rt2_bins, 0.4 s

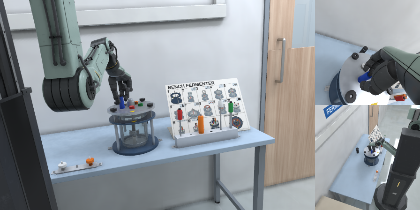R 189 422 247, 0 1 -100, 49 87 1, 30, tips 20 32 149, 30 81 150, 8 81 149, -13 49 77. Base. Camera 195 -532 439, 17 96 -24, 98 -19 -8

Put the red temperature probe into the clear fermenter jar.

0 128 128 131 128 128 128 190 128 128 128 128 127 128 128 128 128 128 128 129 128 128 128
